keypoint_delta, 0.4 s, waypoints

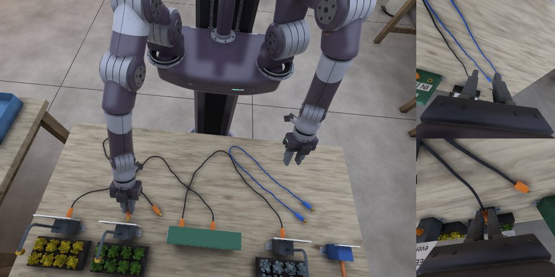R -253 828 130, -7 85 -53, 99 1 -11, 14. L 338 734 289, 3 94 -34, 100 1 10, 34. Base. Camera 891, 4 89 45, 100 -4 0

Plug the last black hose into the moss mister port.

R499501487513501498484500501 L500500500500500500500500500 B500500500
